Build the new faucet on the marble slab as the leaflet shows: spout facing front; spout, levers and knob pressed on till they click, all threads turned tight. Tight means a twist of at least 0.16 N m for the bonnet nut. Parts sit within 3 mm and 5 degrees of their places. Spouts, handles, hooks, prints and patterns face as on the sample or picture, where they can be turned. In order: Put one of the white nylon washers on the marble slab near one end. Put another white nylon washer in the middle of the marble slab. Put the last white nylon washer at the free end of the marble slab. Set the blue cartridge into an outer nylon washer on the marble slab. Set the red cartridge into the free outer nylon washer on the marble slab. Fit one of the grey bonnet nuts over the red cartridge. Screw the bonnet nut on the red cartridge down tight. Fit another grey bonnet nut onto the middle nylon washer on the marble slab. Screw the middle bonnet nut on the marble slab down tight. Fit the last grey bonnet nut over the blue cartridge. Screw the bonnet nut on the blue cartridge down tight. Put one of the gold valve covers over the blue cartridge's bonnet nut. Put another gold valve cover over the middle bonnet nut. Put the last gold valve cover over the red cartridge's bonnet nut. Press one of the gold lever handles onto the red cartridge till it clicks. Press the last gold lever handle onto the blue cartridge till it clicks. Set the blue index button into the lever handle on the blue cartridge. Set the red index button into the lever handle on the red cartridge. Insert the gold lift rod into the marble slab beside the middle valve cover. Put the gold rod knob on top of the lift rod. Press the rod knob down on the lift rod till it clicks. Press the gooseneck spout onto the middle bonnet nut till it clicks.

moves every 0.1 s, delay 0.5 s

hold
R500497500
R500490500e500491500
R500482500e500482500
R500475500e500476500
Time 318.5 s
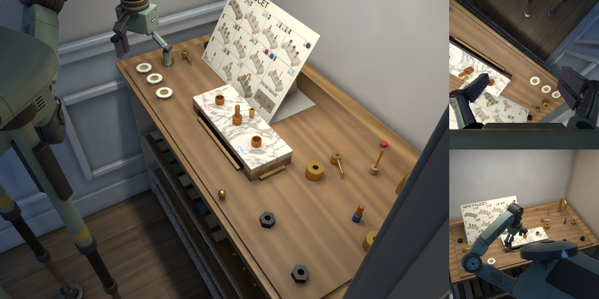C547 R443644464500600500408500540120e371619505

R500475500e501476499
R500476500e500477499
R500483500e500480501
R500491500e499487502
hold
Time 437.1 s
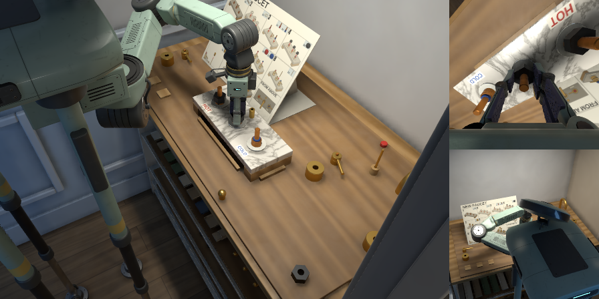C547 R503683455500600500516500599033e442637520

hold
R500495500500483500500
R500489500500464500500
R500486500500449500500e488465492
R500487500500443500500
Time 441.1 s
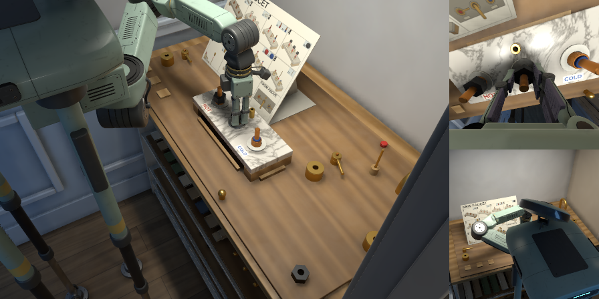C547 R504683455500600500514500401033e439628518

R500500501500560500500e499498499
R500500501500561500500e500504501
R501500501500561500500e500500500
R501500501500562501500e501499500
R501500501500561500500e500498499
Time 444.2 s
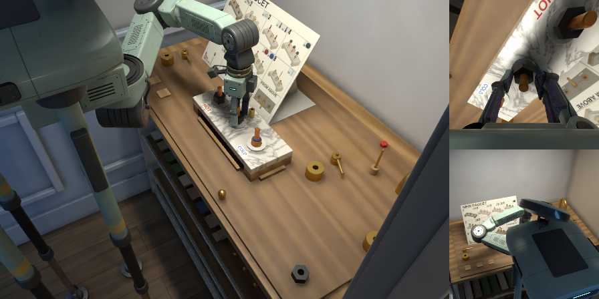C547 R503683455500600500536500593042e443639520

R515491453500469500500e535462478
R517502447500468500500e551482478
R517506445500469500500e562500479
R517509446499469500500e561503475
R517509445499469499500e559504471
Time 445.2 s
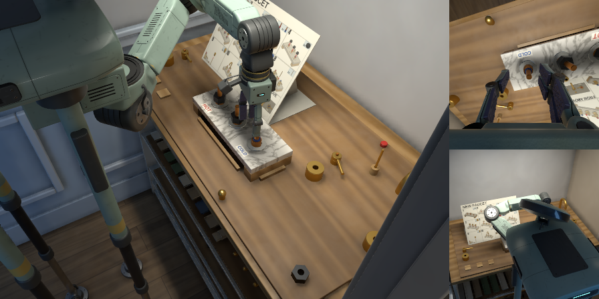C547 R512666425500600501468499595056e471617504

R517512445499469499500e536508453
R517512445499469499500e533510452
R517512445499469499500e527505450
R517512446500469499500e521501449
R518511447500469499500e520510449
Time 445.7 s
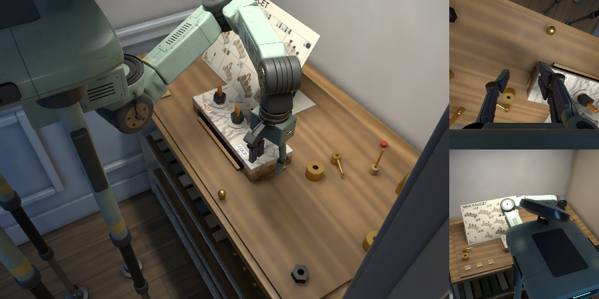C547 R520671397499600501423499564056e497620483

R517514447499469499500e518514449
R517518449499469499500e513511452
R514525459499472499500
R510529472499477499500
R506526485499484499500
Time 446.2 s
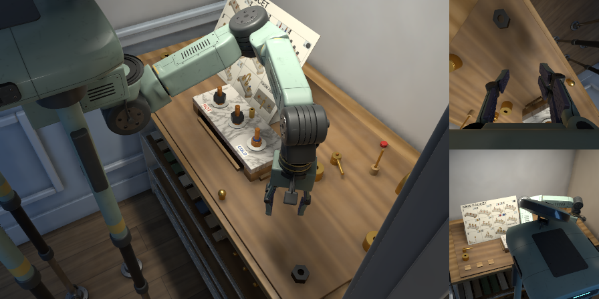C547 R528677369500600501401499514056e512622457

R503519494500491499500
hold
hold
R500500501499500500500
hold
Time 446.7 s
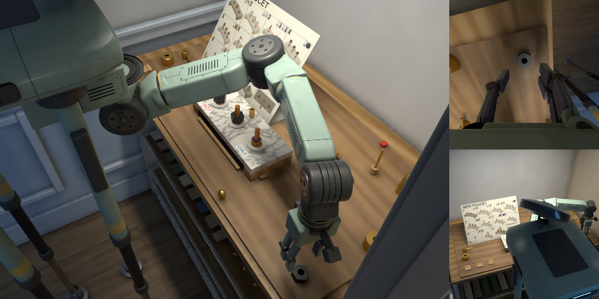C547 R535687346500600500406500465056e518628435

hold
hold
R500504500
R500509499
R500515499
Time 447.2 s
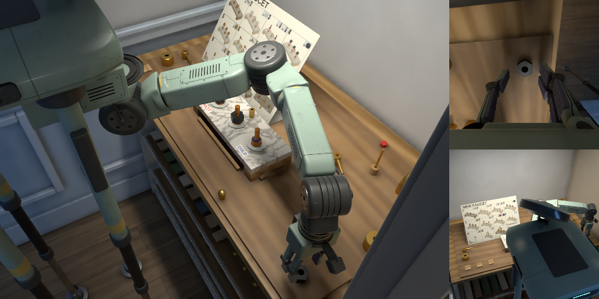C547 R536692345500600500409500458056e519629434

R500519499
R500517500
R500512500
R500505500
hold
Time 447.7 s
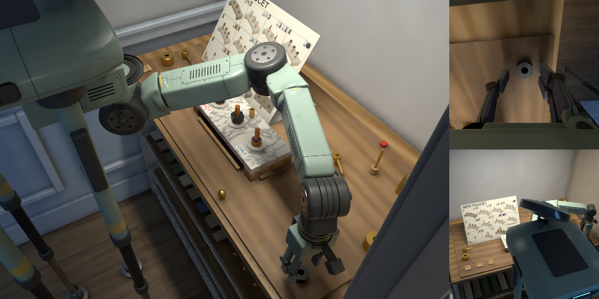C547 R536694345500600500409500458056e519630434

hold
R500500500500500500460
R500500500500500500460
R500500500500500500460
R500500500500500500460
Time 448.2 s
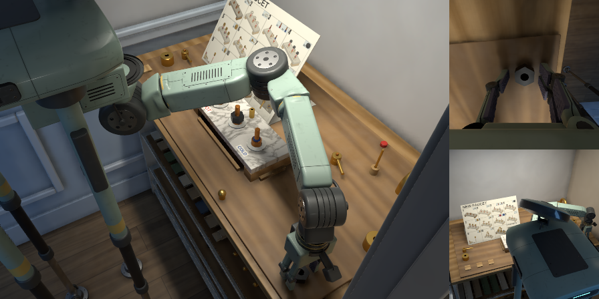C547 R536700345500600500409500458056e520633434

R500500500500500500460
R500500500500500500462
hold
hold
hold
hold
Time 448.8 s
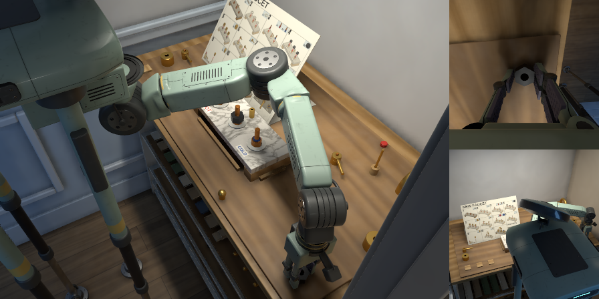C547 R536700345500600500409500458034e520633434

hold
hold
R500495500
R500487501500499500500
R499475504500494500500
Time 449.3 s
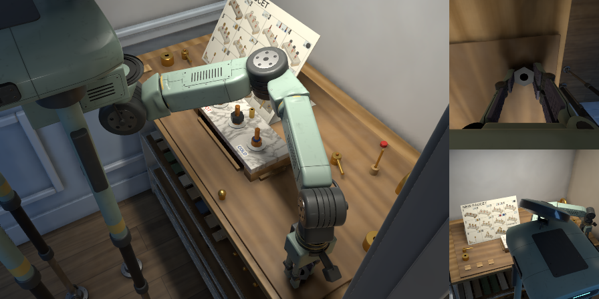C547 R536700345500600500409500458033e520633434

R497466511500487500500
R494464526500480500500
R491469540500476501500e491486538
R489477549501474501500e490495547
R487482554501473501500e486495551
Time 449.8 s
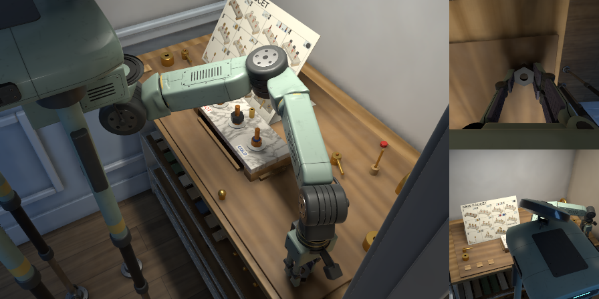C547 R536697345500600500410500457033e520632434

R487485556501472500500e481492552
R487485555501473501500e482502551
R487486554501474501500e479504549
R487486556500473501500e472498550
R486485556501473500500e465490548
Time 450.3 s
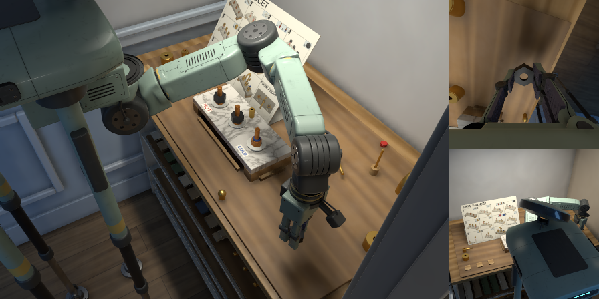C547 R532682362500600500432500426033e515625448

R487485554501473501500e462490545
R487486554501473501500e459492542
R487486556500472501500
R487486555500473500500
R488487554500474501500
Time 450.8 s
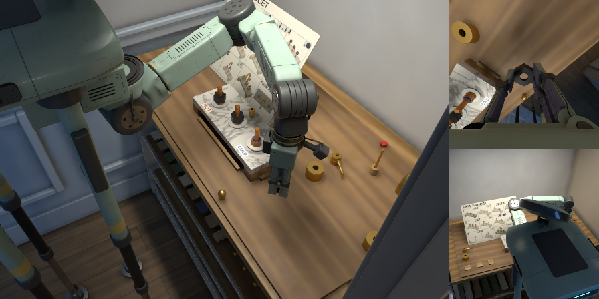C547 R526674390501600499474499403033e505623475

R488492550501475501500
R490498542501477501500
R494505526501483500500
R498509512500490500500
R500508504
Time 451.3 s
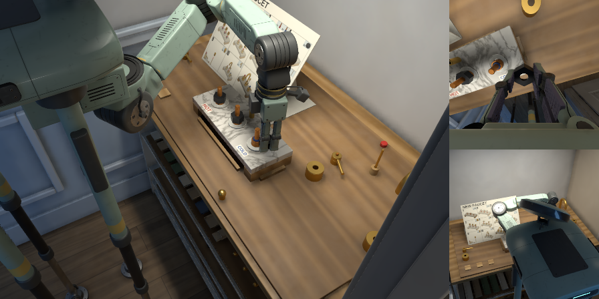C547 R519667418501600499521499402033e483619497

R500503501500498500500
hold
hold
R500500500
hold
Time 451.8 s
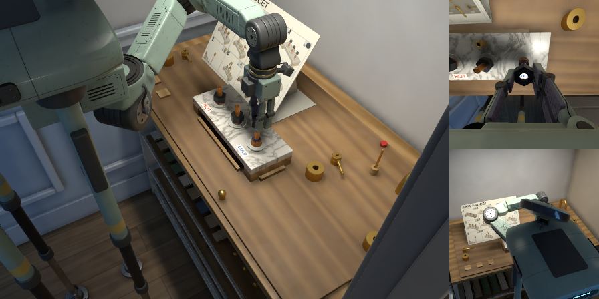C547 R516668433500600500549500413033e466619507

hold
R500504499
R499509499e504508502
R499517499e504510503
R500522500
R500524500
R500522500
R500518500
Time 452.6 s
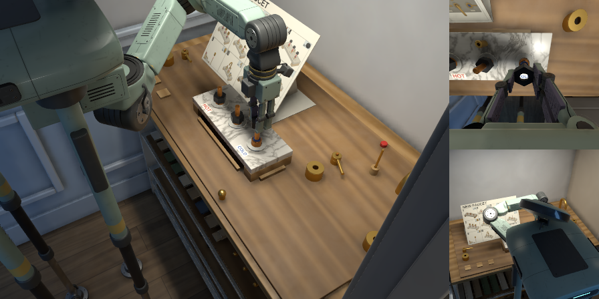C547 R516669433500600500550500413033e466619507

R500513500
R500506500
R500502500
hold
hold
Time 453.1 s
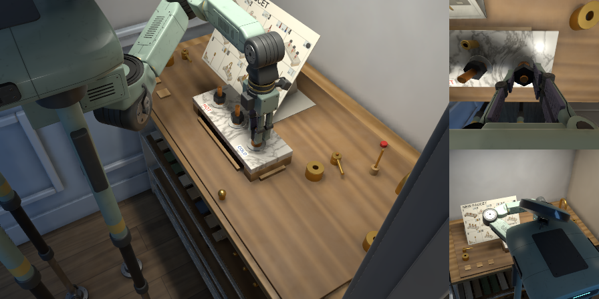C547 R516679433500600500550500413033e467624509

R500502500500518500500
R500501501500536500500
R500501501500551500500
R500501501500558500500e511529503
R500501501500564500500e509522501
R500501501500564500500e504512501
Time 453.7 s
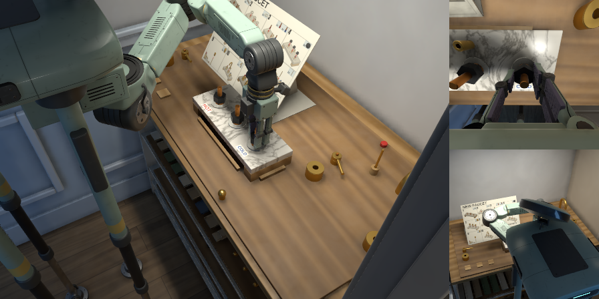C547 R516682433500600500548500413033e467625509

R500501501500563500500e501503500
R500501501500563500500e500501500
R500501501500563500500e498497500
R501501501500563500500e500501500
R501501501500564500500e500499499
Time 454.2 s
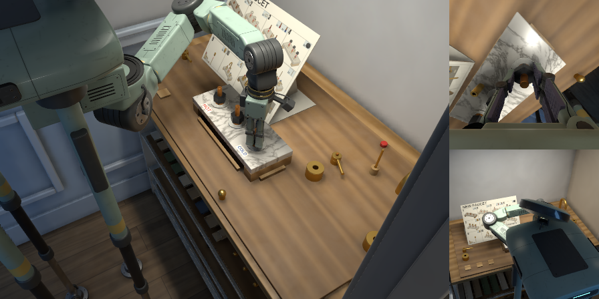C547 R516682433500600500456500410033e471635510

R501501501500564500500e502503499
R501501501500564500500e499498500
R501501501500564500500e502505500
R501501501500563500500e500500500
R501501501500564500500e502505500
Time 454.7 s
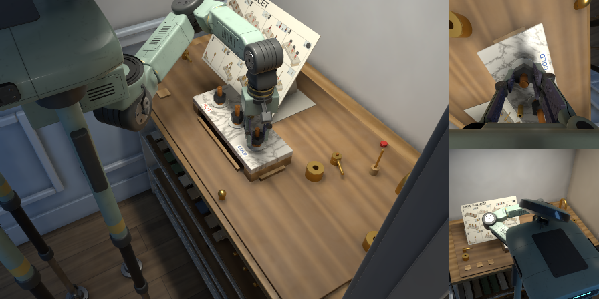C547 R516682433500600500400500498033e471635511

R501501500500564500500e500499500
R501501500500561500500e502502499
R501501500500557500500e500499500
R501501500500548500500e499497500
R501501500500536500500
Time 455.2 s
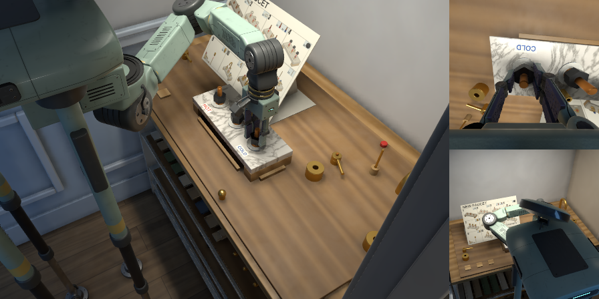C547 R516682433500600500454500589033e472636510

R501501501500523500515
R501501501500512500500
hold
R500500500500501500500
hold
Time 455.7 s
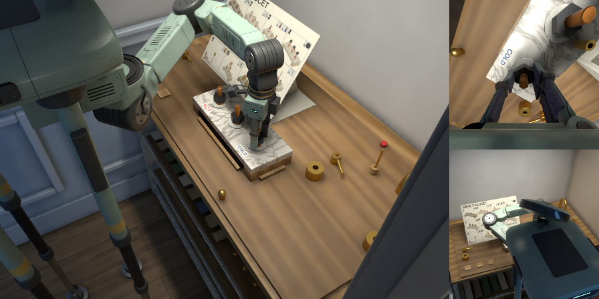C547 R516682433500600500546500589033e472636510

hold
hold
hold
R500500500500482500500
R500500500500464500500
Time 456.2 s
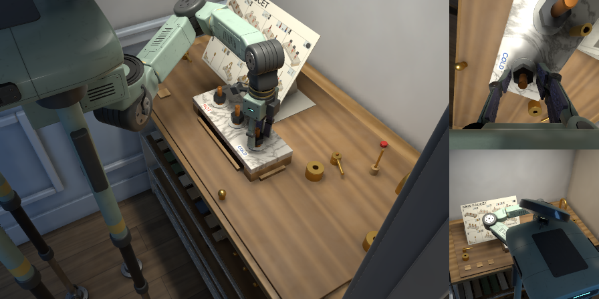C547 R516683433500600500559500581048e473637510

R499500500500449500500e490475498
R499500500500441500500
R500500501500437500500
R500500500500437500500e494486497
R500500500500435500500e496491498
R500500500500436500500e499499500
R500500501500436500500e500501500
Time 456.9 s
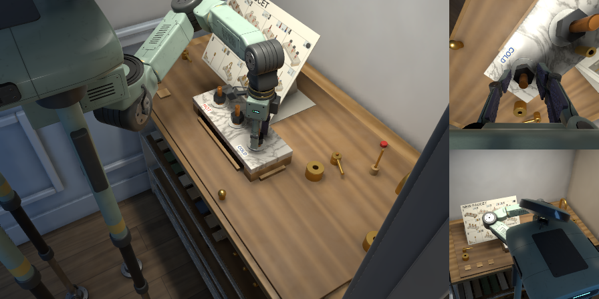C547 R516683433500600500521500598048e471632510

R500500500500436500500e500501500
R500500500500436500500e500501500
R500500500500436500500e498497500
R500500500500436499500e501501499
R500500500501437500500e500499500
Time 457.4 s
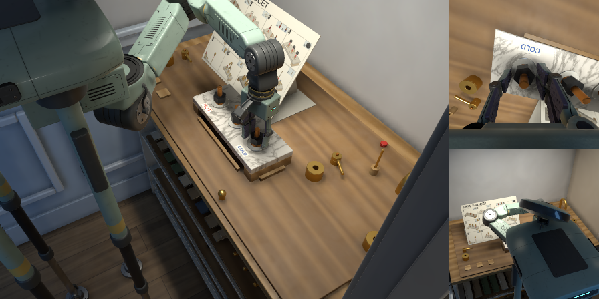C547 R516683433500600500422500562048e467624509

R500500500500436500500e501502500
R500500500500435500500e500500500
R500500500500435500500e499498500
R500500500500436500500e500500500
R500500500500436500500e499498499
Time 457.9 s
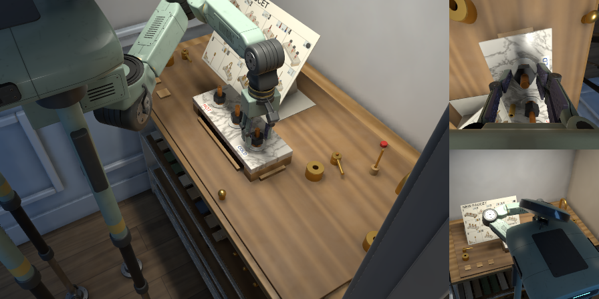C547 R516683433500600500410500456048e467624509

R500500500500436500500e501502500
R500500500500435500500e500500500
R500500500500438500500e500499499
R500500500501443500500e500497499
R500500500500453500500e502502499
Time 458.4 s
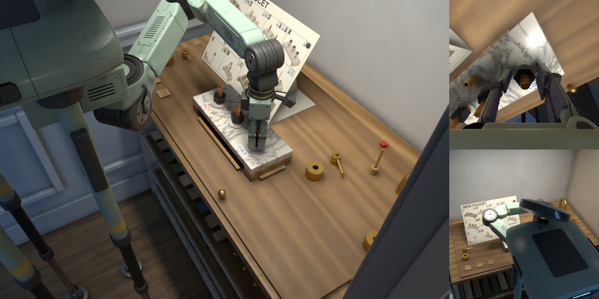C547 R516683433500600500501500400048e467624509

R500500500500464500500
R500500500500477500460e499497499
R500500500500488500460
R500500499500496500460
R500500500500500500460
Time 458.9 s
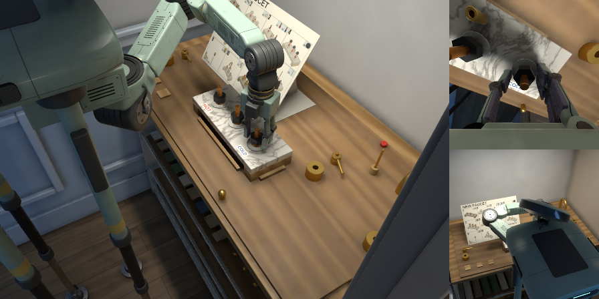C547 R516683433500600500588500453048e467623509

R500500500500501500463
hold
hold
hold
R500500500500503500500
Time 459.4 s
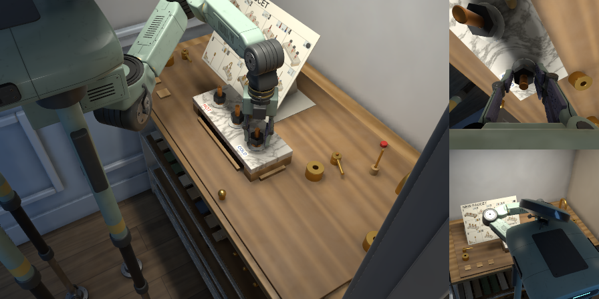C547 R516683433500600500599500490037e467623509

R500500500500517500500
R500499500500535500500
R500499500500550500500
R500499500500558500500e511527504
R500499500500562500500
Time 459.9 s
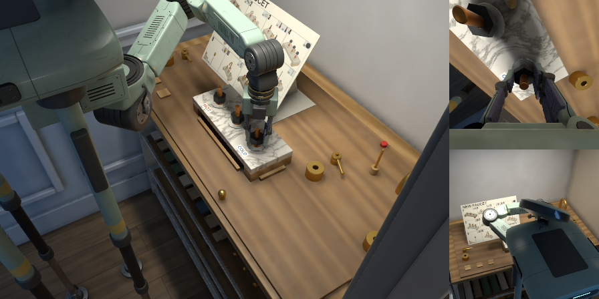C547 R516683433500600500599500489033e467623509

R500499500500564500500e507518502
R500499500500563500500e503508501
R500499501500564500500e499499500
R500499501500564500500e500502500
R500499501500564500500e498497500
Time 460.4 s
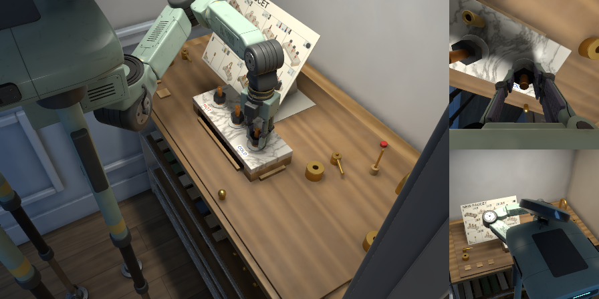C547 R516683433500600500573500432033e470631510

R500499501500564501500e501502500
R500499501500563500500e499498500
R500499501500564500500e501501499
R500499501500564500500e498494499
R501499501500563500500e501501499
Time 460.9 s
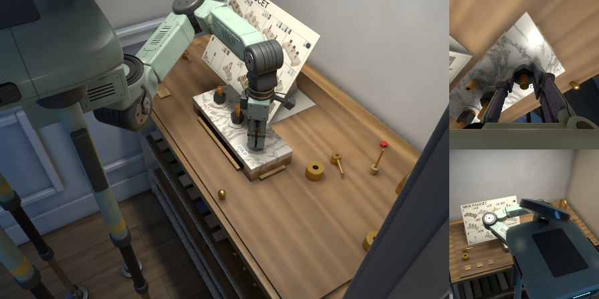C547 R516683433500600500470500405033e472636510

R501499501501563500500e500498500
R501499501500563500500e501502500
R501499501500564500500e500498499
R501499501501564500500e502503500
R501499501500563500500e500498499
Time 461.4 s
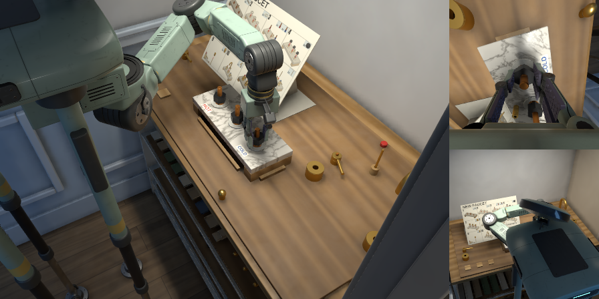C547 R516683433500600500401500486033e472636511

R501499501500564500500e498495500
R501499501500563500500e499495499
R501499501500556500500
R501499501500548500500
R501499500500535500500
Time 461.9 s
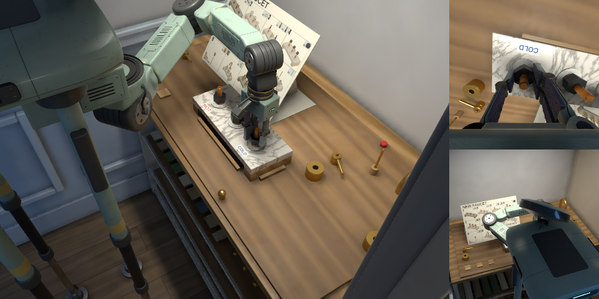C547 R516683433500600500444500583033e472637511

R501499500500523500515
R501499500500512500500
hold
hold
hold
